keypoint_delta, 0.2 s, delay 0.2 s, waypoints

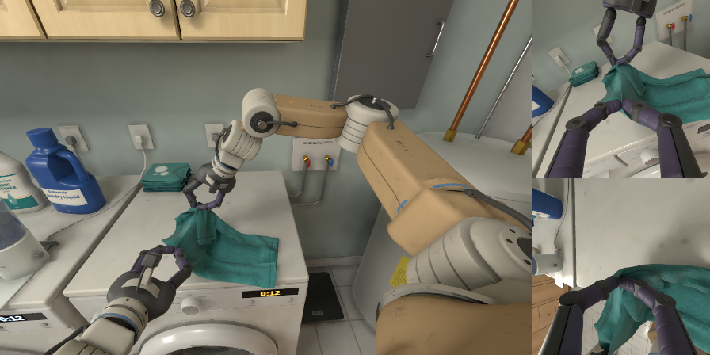R -179 359 441, -55 82 12, 83 55 9, 0, tips 0 -11 144, 0 5 143. L -190 361 293, 0 30 95, 94 34 -11, 0, tips 0 10 144, 0 -6 144. Base. Head -45 31. Camera 499, 0 52 85, 100 0 0

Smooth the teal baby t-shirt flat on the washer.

R511496498497498502496498505t500515493i500481489 L508496500502500499503497500t500484492i500520489 B500500500
